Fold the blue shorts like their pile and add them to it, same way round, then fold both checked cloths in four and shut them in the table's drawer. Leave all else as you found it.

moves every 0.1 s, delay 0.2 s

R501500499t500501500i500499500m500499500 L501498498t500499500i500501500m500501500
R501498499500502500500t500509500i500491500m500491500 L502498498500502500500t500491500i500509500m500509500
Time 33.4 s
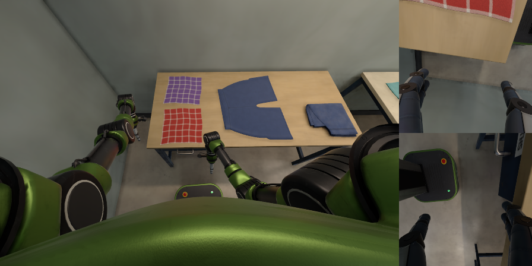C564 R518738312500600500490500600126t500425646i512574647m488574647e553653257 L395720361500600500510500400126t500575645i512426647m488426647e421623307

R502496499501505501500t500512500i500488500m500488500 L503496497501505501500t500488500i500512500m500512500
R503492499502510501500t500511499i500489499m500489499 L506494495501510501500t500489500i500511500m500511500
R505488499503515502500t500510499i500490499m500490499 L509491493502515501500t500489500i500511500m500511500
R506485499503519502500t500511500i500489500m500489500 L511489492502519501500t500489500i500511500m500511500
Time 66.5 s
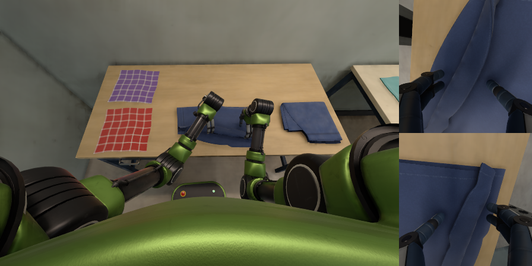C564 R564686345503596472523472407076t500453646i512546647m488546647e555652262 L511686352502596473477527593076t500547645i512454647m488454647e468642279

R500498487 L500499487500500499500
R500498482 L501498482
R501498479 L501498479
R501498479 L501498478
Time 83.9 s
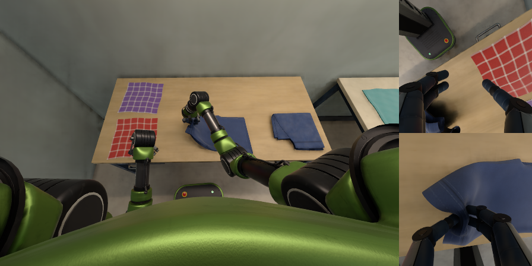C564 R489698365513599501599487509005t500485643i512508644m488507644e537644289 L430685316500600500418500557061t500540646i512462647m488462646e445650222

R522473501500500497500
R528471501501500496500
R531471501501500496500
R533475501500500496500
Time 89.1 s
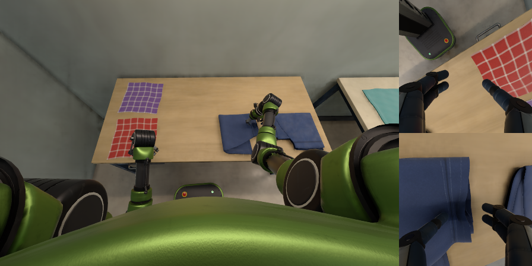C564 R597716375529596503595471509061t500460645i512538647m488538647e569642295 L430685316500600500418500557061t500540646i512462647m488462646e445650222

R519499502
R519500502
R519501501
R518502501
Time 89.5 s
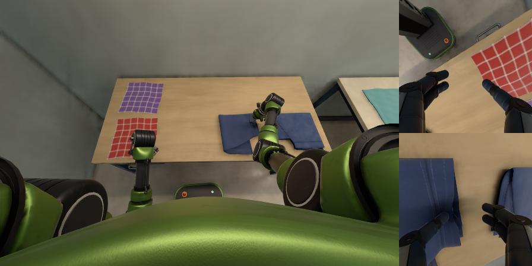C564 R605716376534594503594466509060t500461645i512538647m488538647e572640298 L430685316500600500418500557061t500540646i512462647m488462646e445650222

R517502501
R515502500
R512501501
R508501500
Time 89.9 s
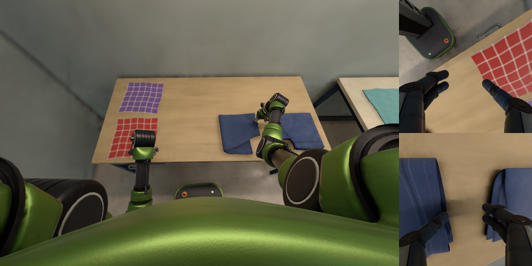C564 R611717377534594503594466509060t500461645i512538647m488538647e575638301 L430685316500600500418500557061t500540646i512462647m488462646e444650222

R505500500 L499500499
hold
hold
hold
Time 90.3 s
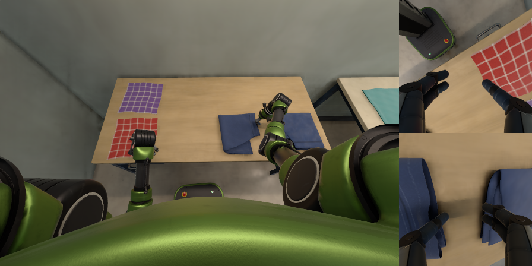C564 R614718378534594503594466509060t500461645i512538647m488538647e576637302 L430685316500600500418500557061t500540646i512462647m488462646e444650222

hold
hold
R498499499
hold
R498498498
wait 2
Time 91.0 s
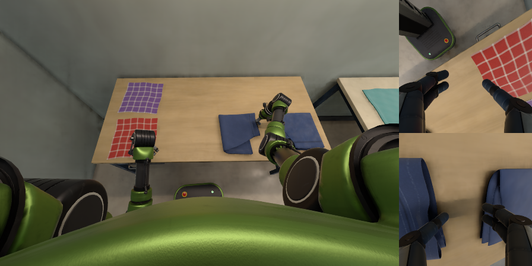C564 R614718378534594503594466509060t500461645i512538647m488538647e576637302 L430685316500600500418500557061t500540646i512462647m488462646e445650222

hold
R498494500500501500500t500496500i500504500m500504500 L507501502t500504500i500496500m500495500
R496487500500502500500t500489500i500511500m500511500 L516503505499500499500t500511500i500489500m500489500
R491478501500503501500t500490500 L529505510t500510500i500490500
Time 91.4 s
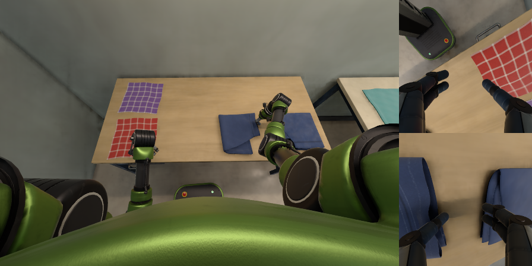C564 R614718378534594503594466509061t500461645i512538647m488538647e576637301 L430685316500600500418500557061t500540646i512462647m488462646e445650222

R487472502500504502500 L539507513498500498500
R483471503500505502500 L546508515498499497500
R480475503500506502500 L549509516
R477483503500508502500 L549509516498499497500
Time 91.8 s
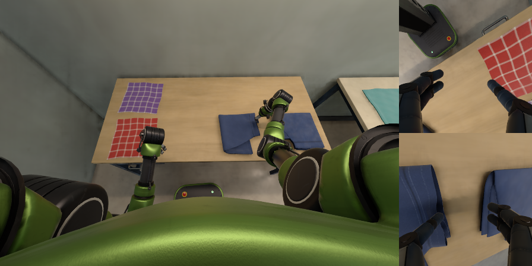C564 R611710378533594502594467505081t500451646i512548647m488548647e575638300 L441687320501600499418502557081t500550646i512452647m488452646e442651226

R474489503500510503500 L549509516498500497500
R471493504501512503500 L549508516498500496500
R468494504501513503500 L549508516498500496500
R465495504501513503500 L548508516
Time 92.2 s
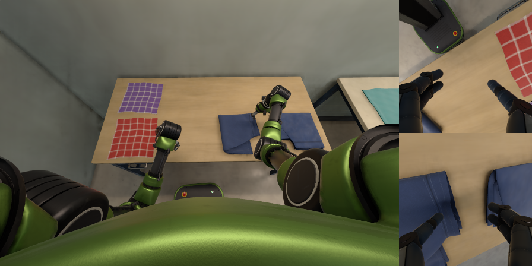C564 R601704380530595498595470493081t500450646i512549647m488549647e571640298 L460691327505600496417506556082t500550646i512451647m488451646e443653240

R462495505501513502500 L548509516498500497500
R458496505501513502500 L548509516498500497500
R455496506501513503500 L548509516498499496500
R452497506501512503500 L548508516
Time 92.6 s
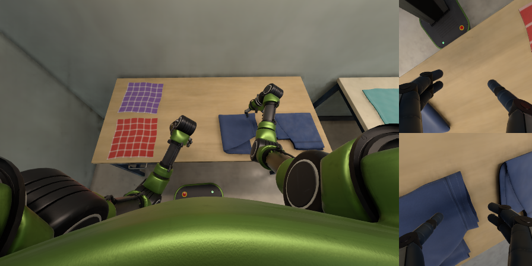C564 R588703381527596495594473478081t500450646i512549647m488549647e566641297 L477694334508600494418510556082t500550646i512451647m488451646e449652251

R450497507501512503500 L548508516499500497500
R448498506501512503500 L547508516499500497500
R447497506501512503500 L544508515498500496500
R447498506501511502500 L542507514
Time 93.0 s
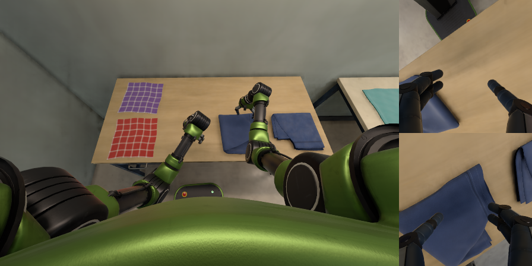C564 R571702384522597492590476464081t500450646i512549647m488549647e561642296 L494698340511599492418513555082t500550646i512451647m488451646e457650262

R447498506501510502500 L540506513499500497500
R450498505501510502500 L537506512499499498500
R455498505501509502500 L532505511499499498500
R465499504501507502500 L525504508499500498500
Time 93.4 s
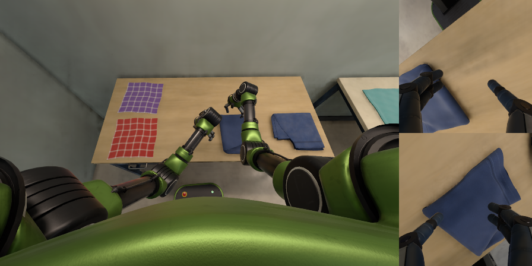C564 R553702385519598490585479452081t500450646i512549647m488549647e555643296 L509700345514599490418517554082t500550646i512451647m488451646e465646271

R474499503 L517502505
R485499501501502501500 L509501502
hold
hold
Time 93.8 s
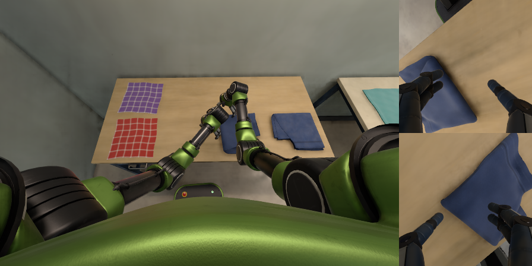C564 R543702387516598489582480446081t500450646i512549647m488549647e552642297 L516702348515598489418519554082t500550646i512451647m488451646e470643275

R499499498
hold
hold
hold
L498499499
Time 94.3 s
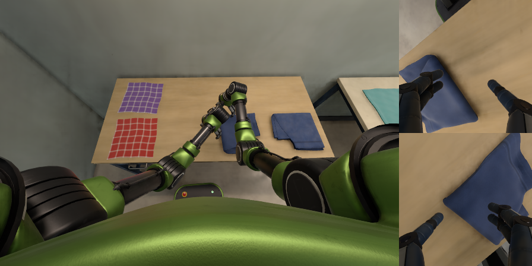C564 R542702387516598490582481446081t500450646i512549647m488549647e552642296 L517702348516598489418519554082t500550646i512451647m488451646e470643276

hold
L498499499
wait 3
B499498502
B497493507
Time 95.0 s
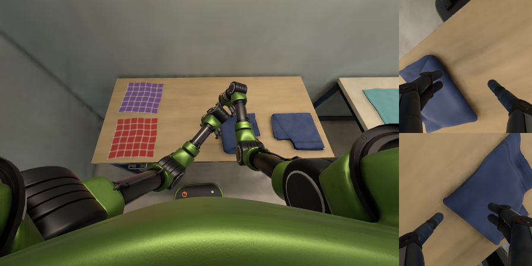C564 R542702387516598490582481446081t500450646i512549647m488549647e552642296 L516702348516598489418519554082t500550646i512451647m488451646e469643275

B494484514
B492475522
B489467530
B486461536
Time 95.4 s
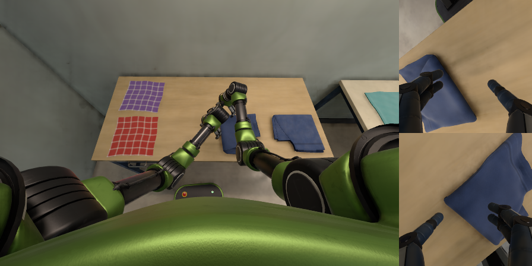C564 R543702386517598490582481446081t500450646i512549647m488549647e554642296 L517702348516598489418519554082t500550646i512451647m488451646e471643275

B484454542
B483448548
B482444552
B481440555
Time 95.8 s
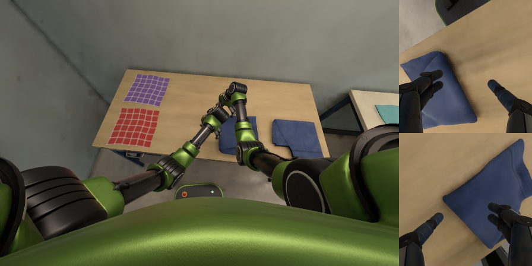C564 R543702387516598490582481446081t500450646i512549647m488549647e553642297 L517701348516598489418519554082t500550646i512451647m488451646e470643276

B480437557
B480436559
B480436559
B480437558
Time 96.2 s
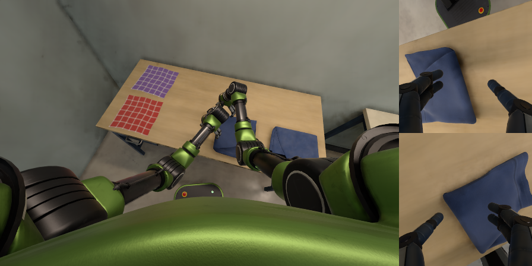C564 R542702387516598490582481446081t500450646i512549647m488549647e552642297 L516702348516598489418519554082t500550646i512451647m488451646e470643276

B480439556
B481442553
B483446550
B485452545
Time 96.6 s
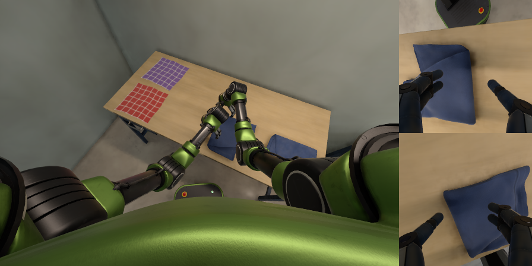C564 R542702387516598490582481446081t500450646i512549647m488549647e552642297 L516702348516598489418519554082t500550646i512451647m488451646e469643276

B486458539
B488465532
B490472525
B493481518
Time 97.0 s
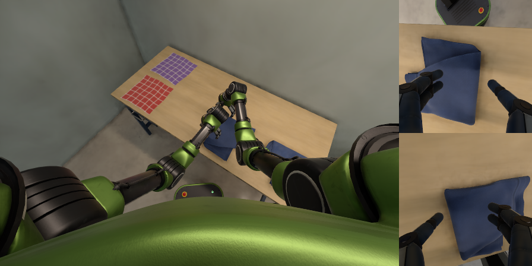C564 R542702387516598490582481446081t500450646i512549647m488549647e550642297 L516702348515598489418519554082t500550646i512451647m488451646e467643277

B496489511
hold
hold
hold
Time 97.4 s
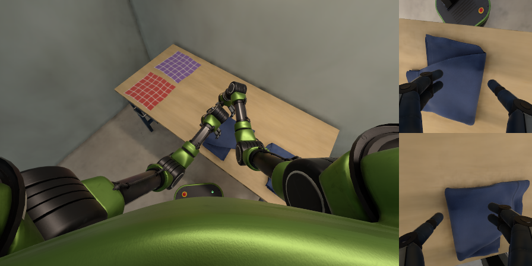C564 R541702387516598490582481446081t500450646i512549647m488549647e551642297 L515702348515598489418519554082t500550646i512451647m488451646e468643276

hold
hold
R500503499 L501504499
R499509500501500501500 L500509500501500501500
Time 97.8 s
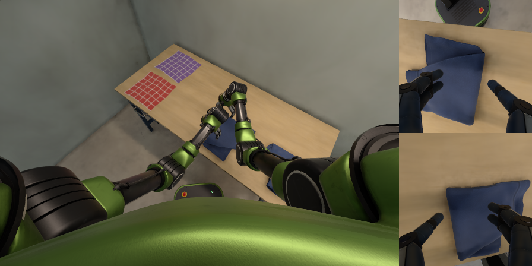C564 R542702387516598490582481446081t500450646i512549647m488549647e552642296 L516702348516598489418519554082t500550646i512451647m488451646e470643275

R498517501501500502500 L500518501501500502500
R498524501502499503500 L500524501502499502500
R499528500502499503500 L500528500502499502500
R499529499502499503500 L501529500503499502500
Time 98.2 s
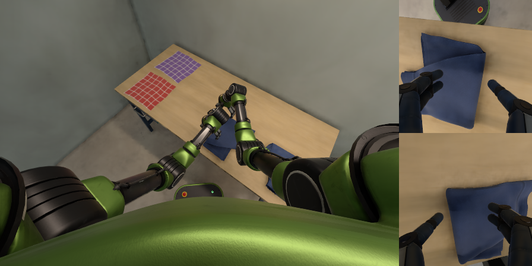C564 R542707387514599491582483446081t500450646i512549647m488549647e552642297 L516707349514599490418517554082t500550646i512451647m488451646e470643276

R500529498 L501529499
R500528498 L501528498
R500522498501500500500 L500523498
R500515499 L500516498500500500500
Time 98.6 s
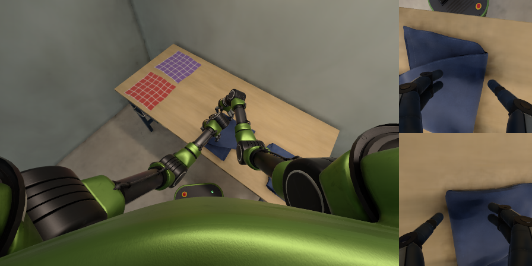C564 R542718387512599492583486447081t500450646i512549647m488549647e553642298 L517718349512599492417514554082t500550646i512451647m488451646e472642277

R500507499
L500502499
hold
hold
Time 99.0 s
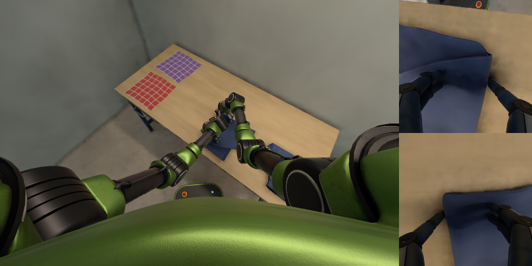C564 R542722387512599493583486446081t500450646i512549647m488549647e553641298 L517722348512599492417514554082t500550646i512451647m488451646e473641278

hold
R499501499 L499501499
R499503499 L499503499
L500505498
R500501499 L500505498
R500501498 L500507498
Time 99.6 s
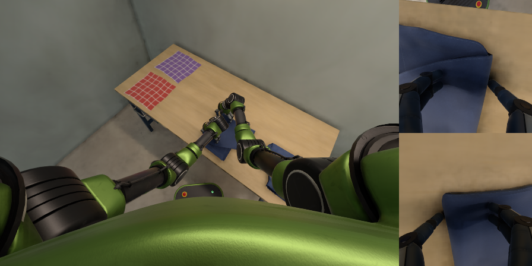C564 R542723387512599493583486446081t500450645i512549647m488549647e553641298 L517722349512599492417514554081t500550646i512451647m488451646e473641278

R500502499
L499505499
R500503499 L499504499
hold
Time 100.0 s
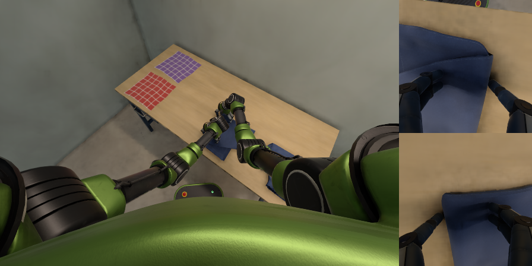C564 R542723388511599493583487446082t500450645i512549647m488549647e553641299 L518723349510599494416512554082t500550645i512451647m488451646e474641280

Rt500499500
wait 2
R501502498t500505500i500495500m500496500 L500504498t500494500i500505500m500506500
R502502497 L502504497
R504502496m500496500 L503504496
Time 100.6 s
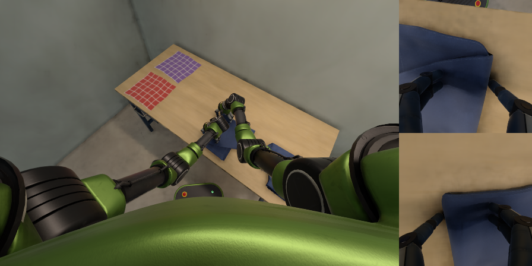C564 R542723388511599493584487446081t500450645i512548647m488548647e553641299 L517723349510599493416512554081t500550645i512452647m488452646e474641280

R505502495t500506501i500495500m500495500 L504504494t500494500i500505500m500505500
R506502495t500506501i500495500 L505504494t500494501i500505500m500505500
R506502494498500498500i500495500m500495500 L505503494498500498500t500494501i500505500m500505500
R506502494498500497500t500505500i500495500m500495500 L505503494497500497500t500494501i500505500m500505500
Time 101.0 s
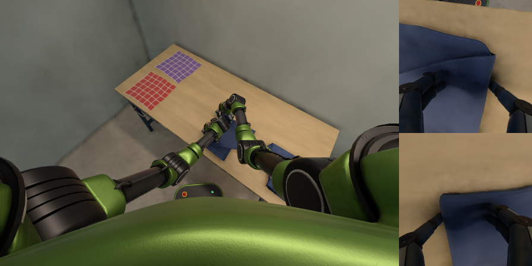C564 R544723387511599494583487446071t500454645i512542647m488543647e554642298 L519723348510599494417512554073t500548645i512458647m488459646e475640279

R505502494497500496500t500505500i500495500m500495500 L504504494497500496500i500505500m500505500
R505502495i500495500m500495500 L504504494497500496500i500505500m500505500
R505502495497500497500t500505500i500495500m500495500 L504505494497500496500i500505500m500505500
R506503494498500497500t500505500i500495500m500495500 L505505493497500496500i500505500m500505500
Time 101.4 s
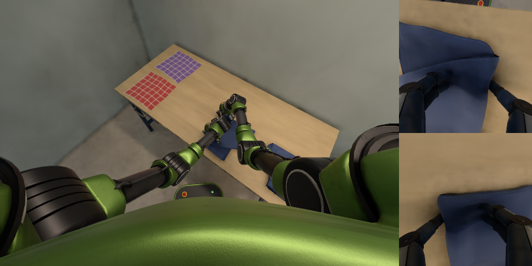C564 R545723386513599492583484447064t500457645i512537647m488538647e554642298 L521723348513599492417515554066t500547645i512464647m488464646e475640279

R507503494498500496500t500505500i500495500m500495500 L505504493497500496500t500499500i500505500m500505500
R507502494497500496500t500505500i500495500m500495500 L505504493497500495500i500505500m500505500
R506502494497500496500t500505501i500495500m500495500 L505504493496500495500i500505500m500505500
R505503495t500505501i500495500m500495500 L504504494t500498501i500505500m500505500
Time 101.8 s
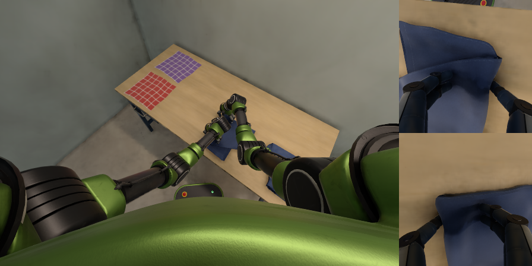C564 R547722385516598490583481447055t500459645i512531647m488532647e554642297 L522722347515598491417518553064t500550645i512469647m488470646e475641279

R503503496t500505501i500495500m500495500 Li500505500m500505500
Rt500505500i500495500m500494500 Lt500497501i500505500m500504500
R502503497t500505500i500495500m500494500 Lt500498501i500505500m500504500
Rt500505500i500495500m500494500 Li500505500m500504500
